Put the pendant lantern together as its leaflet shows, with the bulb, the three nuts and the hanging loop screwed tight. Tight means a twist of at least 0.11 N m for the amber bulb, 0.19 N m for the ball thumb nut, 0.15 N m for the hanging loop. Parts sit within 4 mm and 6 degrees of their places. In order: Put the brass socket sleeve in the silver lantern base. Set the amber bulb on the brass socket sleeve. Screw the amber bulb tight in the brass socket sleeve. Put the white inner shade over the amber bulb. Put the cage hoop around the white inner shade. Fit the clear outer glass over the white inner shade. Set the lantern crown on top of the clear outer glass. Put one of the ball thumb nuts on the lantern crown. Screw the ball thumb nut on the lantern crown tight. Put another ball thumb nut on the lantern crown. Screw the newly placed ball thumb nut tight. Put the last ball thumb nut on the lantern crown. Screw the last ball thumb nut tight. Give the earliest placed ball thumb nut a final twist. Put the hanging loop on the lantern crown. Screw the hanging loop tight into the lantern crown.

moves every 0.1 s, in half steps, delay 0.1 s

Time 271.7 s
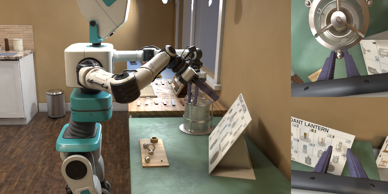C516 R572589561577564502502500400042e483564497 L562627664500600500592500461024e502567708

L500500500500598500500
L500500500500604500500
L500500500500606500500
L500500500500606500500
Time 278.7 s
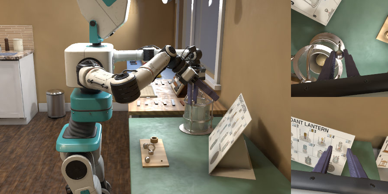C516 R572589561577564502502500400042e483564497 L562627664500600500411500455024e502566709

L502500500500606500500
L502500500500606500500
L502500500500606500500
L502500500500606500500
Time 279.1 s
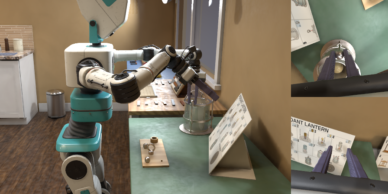C516 R572589561577564502502500400042e483564497 L562627664500600500406500534024e502566709

L502500500500606500500
L502500500500606500500
L502500500500606500500
L502500500500606500500
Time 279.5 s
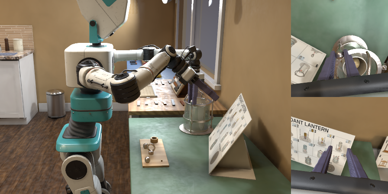C516 R572589561577564502502500400042e483564497 L562627664500600500460500592024e502566709

L502500500500602500510
L502500500500584500500
L502500500500560500500
L500502500500532500500
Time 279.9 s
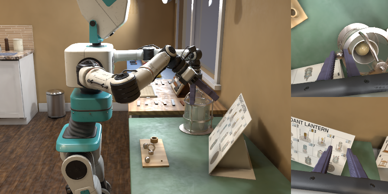C516 R572589561577564502502500400042e483564497 L563627664500600499533500594034e502566709

hold
hold
L500500500
hold
hold
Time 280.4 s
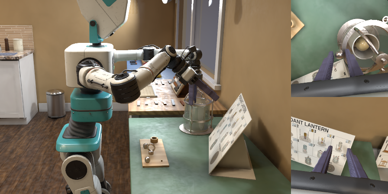C516 R572589561577564502502500400042e483564497 L563627664500600499546500589034e502566709

L500482500
L500462500500500498500
L502444498499498490500
L502436496495494478512
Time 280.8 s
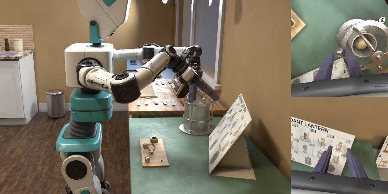C516 R572589561577564502502500400042e483564497 L563622664502600499546500589034e502564709

L490458483491478473500
L476490471485462474500
L467514462477452478500
L465522458472446481500
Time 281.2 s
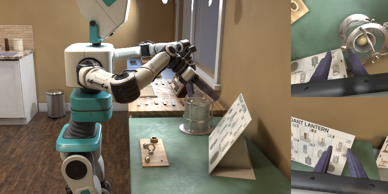C516 R572589561577564502502500400042e483564497 L559615659523597494526500597046e497562719

L463522458468444482500
L461522456466444484500
L459524456464446486500
L456526455460444488500
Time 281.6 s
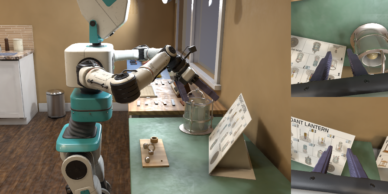C516 R572589561577564502502500400042e483564497 L551620650541590484485524596046e492568728

L450528451455440493500
L443532446452436500500
L437536441449430510500
L433538439450428520500
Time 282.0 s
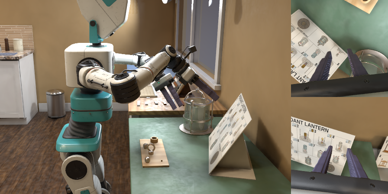C516 R572589561577564502502500400042e483564497 L539627639553581477447553566046e490579728

L431538442455428527500
L433538445462430533500
L438538451470436536500
L443534456476442539500
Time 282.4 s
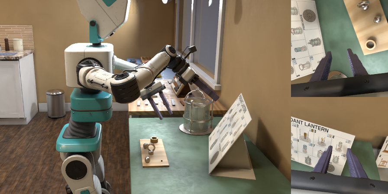C516 R572589561577564502502500400042e483564497 L524635626548585478414550509046e494594716

L443530462484444538500e517524436
L445530464488446538500e524494443
L447528464492446535500e522488447
L447528464494446535500e518488450
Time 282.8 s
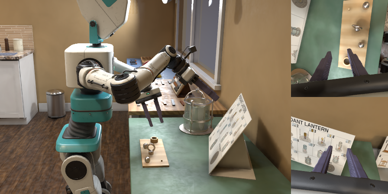C516 R572589561577564502502500400042e483565497 L512642617530594484409523465046e497599701

L450530466498446534500e519482452
L452534469502450534500e515482452
L466544482509466529500e509488459
L481554496515484522500e502502466
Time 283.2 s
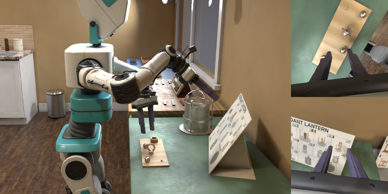C516 R572589561577564502502500400042e484565497 L501649610509599493426502433046e501596690

L492550501512496513500
L498538500505500505500
L500520500
hold
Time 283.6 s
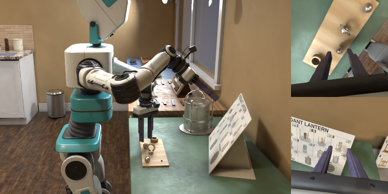C516 R572589561577564502502500400042e484565497 L499659610500600501429501430046e501598685

hold
hold
L500510500
L500522502
L500530502500500502500
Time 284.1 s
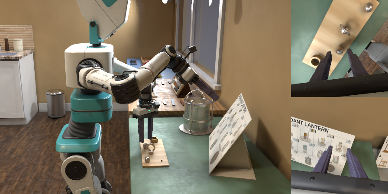C516 R572589561577564502502500400042e484565497 L499660610501600500429500430046e501599685

L502532500
L500528500
L498520500
L500512500
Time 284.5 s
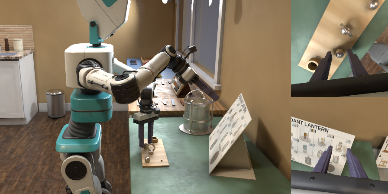C516 R572589561577564502502500400042e483565497 L499667610499600500429500430046e499601685

hold
hold
L500498500500500500460
L500498500500500500460
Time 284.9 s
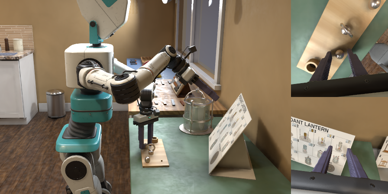C516 R572589561577564502502500400042e483565497 L499668610500600500429500430046e499602685

L500500500500500500460
hold
L500500500500500500460
L500500500500500500476
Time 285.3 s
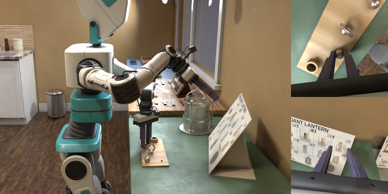C516 R572589561577564502502500400042e483565497 L499668610500600500429500430024e499602685

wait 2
L500482500
L502464502500498498500
L516452518497484490500
L530448535494468483500
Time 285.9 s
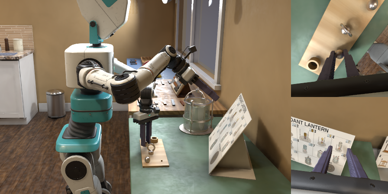C516 R572589561577564502502500400042e483565497 L499664610500600500429500429024e500600686

L542452548489458477500
L548458553487454475500
L549460555485452476500
L549460555483450474500
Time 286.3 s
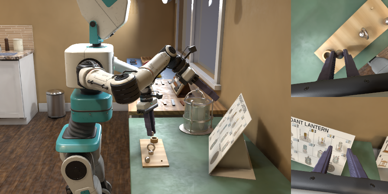C516 R572589561577564502502500400042e483565497 L508654620518598494453503412024e499597698

L549458557479452474500
L549458557475452477500
L551456560471450479500
L554452564469450479500
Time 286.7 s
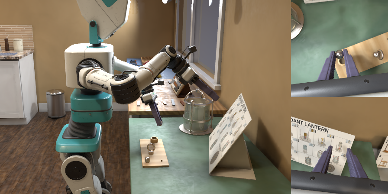C516 R572589561577564502502500400042e483565497 L519644633539592489490493401024e494596714

L556450568468448484500
L557448572465446490500
L555448572465446496500
L555448574466448500500
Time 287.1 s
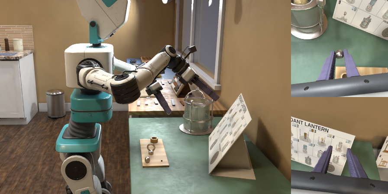C516 R572589561577564502502500400042e483565497 L531633648554583486527467410024e484596729

L553452574466448506500
L551452575469446510500
L551452575472446515500
L549452575474446521500
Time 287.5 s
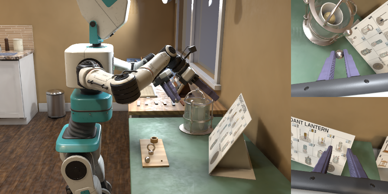C516 R572589561577564502502500400042e483565497 L543622665556582487561449439024e477594737

L547454577479444525500
L545454575483442526500
L545454573485442526500e536446484
L543456574487442526500e531426490
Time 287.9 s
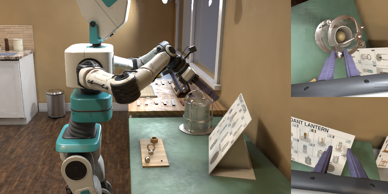C516 R572589561577564502502500400042e483565497 L554612681544590494588456481024e482588736

L540464570491444525500e527420489
L533478561493450525500e530430478
L519508542495466529500e525452475
L507540521497482530500e525474471
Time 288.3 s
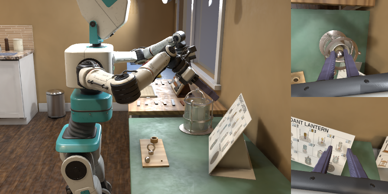C516 R572589561577564502502500400042e484565497 L562604696525597501594475523024e489571732

L499560508499492528500e521488473
L494564501497498527500e519498474
L496552500498500514500e510514485
L498538500e504516498
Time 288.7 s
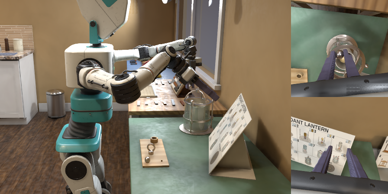C516 R572589561577564502502500400042e484565497 L563615699502600500595498532024e494568725

L498520500500500500500
L498506500
hold
hold
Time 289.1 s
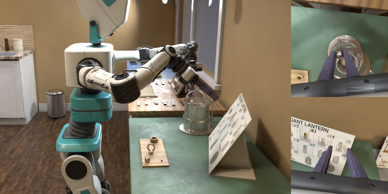C516 R572589561577564502502500400042e483565497 L562621699500600500595500532024e494570725

hold
L498502504
L499506506
L497506508
L497506508
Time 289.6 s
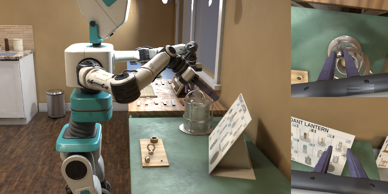C516 R572589561577564502502500400042e483565497 L562621700500600500595500532024e493570726

L497506508
L497508508
L498510504
L500510500
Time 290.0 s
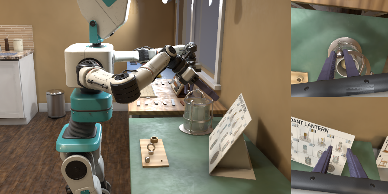C516 R572589561577564502502500400042e483565497 L562623702500600500595500532024e492571727

L500510500
L500510500
L500508500
hold
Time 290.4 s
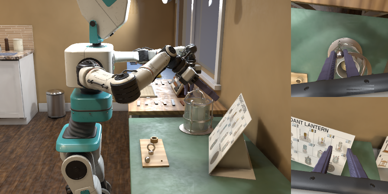C516 R572589561577564502502500400042e483565497 L561625702500600500595500532024e492572727

hold
L500502498500524500500
L500502498500550500500
L500502498500574500500
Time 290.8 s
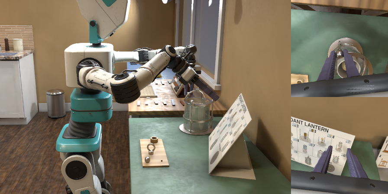C516 R572589561577564502502500400042e483565497 L561625702500600500597500525024e492572727

L500502498500594500500
L500502498500602500500
L500502498500604500500
L500502500500604500500
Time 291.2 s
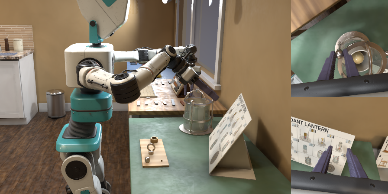C516 R572589561577564502502500400042e483565497 L561626702500600500592500460024e492571728

L500502500500604500500
L500502500500606500500
L498502500500606500500
L498502500500604500500
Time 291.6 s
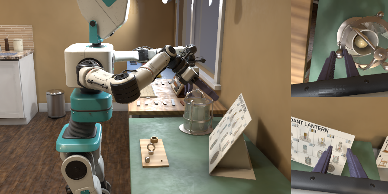C516 R572589561577564502502500400042e483565497 L561626702500600500534500406024e492571728

L500502500500604500500
L500502500500604500500
L500502502500604500500
L500502502500604500500
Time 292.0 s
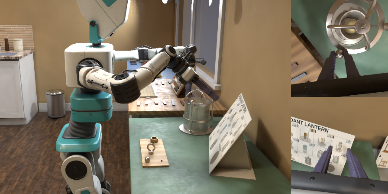C516 R572589561577564502502500400042e483565497 L561626702500600500456500410024e492570728

L500502502500604500500
L500502502500604500500
L500502502500604500500
L500502502500604500500
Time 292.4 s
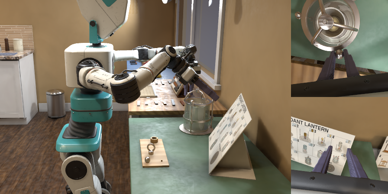C516 R572589561577564502502500400042e483565497 L561626702500600500405500469024e492569728

L500502502500604500500
L502502502500604500500
L502502502500604500500
L502502502500604500500
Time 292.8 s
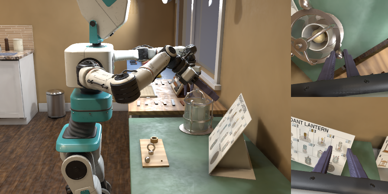C516 R572589561577564502502500400042e483565497 L561626702500600500412500547024e492569728

L502502500500604500500
L502502500500604500500
L502502500500602500510
L502502500500582500500
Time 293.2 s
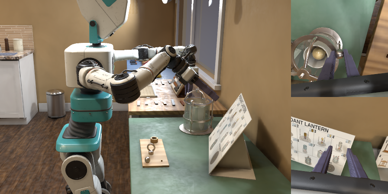C516 R572589561577564502502500400042e483565497 L561626702500600500472500596024e492568728

L502502500500558500500
L502502500500532500500
hold
hold
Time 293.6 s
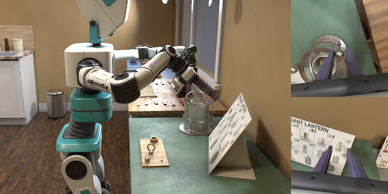C516 R572589561577564502502500400042e483565497 L562626702500600500519500598034e492568728

hold
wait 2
L500500500500478500500
L500500500500452500500
L500500500500424500500
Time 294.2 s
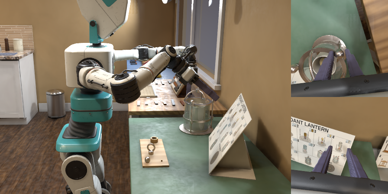C516 R572589561577564502502500400042e483565497 L562626702500600500512500599034e492568728

L500500500500404500500
L500500500500396500500
L500500500500394500500
L500500500500394500500
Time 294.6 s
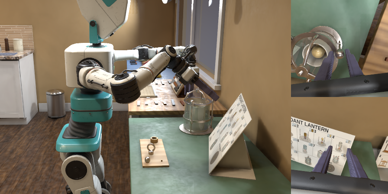C516 R572589561577564502502500400042e483565497 L562626702500600500447500585034e492568728

L500500500500396500500
L500500500500396500500
L498500500500394500500
L498500500500394500500
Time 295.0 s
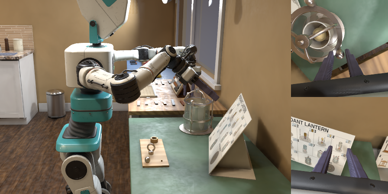C516 R572589561577564502502500400042e483565497 L562626702500600500402500520034e492569728

L500500500500394500500
L500502500500394500500
L500502500500394500500
L500500500500394500500
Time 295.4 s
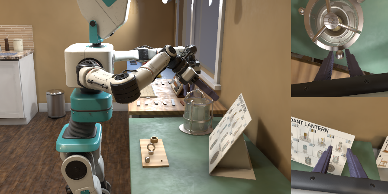C516 R572589561577564502502500400042e483565497 L561626702500600500418500442034e492570728

L500498500500394500500
L500500500500396500500
L500500500500396500500
L500500500500394500500
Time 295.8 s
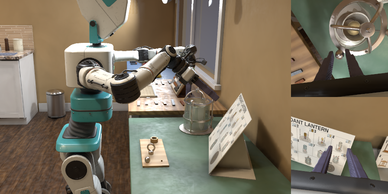C516 R572589561577564502502500400042e483565497 L561626702500600500486500401034e492571728

L500500500500394500500
L500500500500394500500
L500500500500394500500
L500500500500396500500
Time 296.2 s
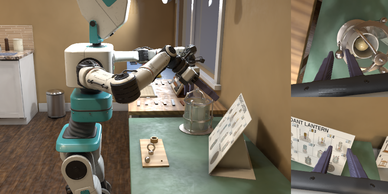C516 R572589561577564502502500400042e483565497 L561626702500600499562499422034e492572728

L500500500500396502500
L498500500500394502500
L500500500500394500500
L500500500502394500500
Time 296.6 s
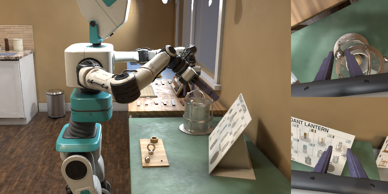C516 R572589561577564502502500400042e483565497 L561626702500600500600500492034e492573728

L500500500500398500466
L500502498500418500500
L498500500500444500500
L500500500500490500500
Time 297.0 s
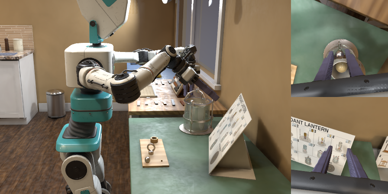C516 R572589561577564502502500400042e483565497 L561626702500600500579500561034e492574727

L500500500500536500500
L500500500500574500500
L500500500500596500500
L500500500500604500500
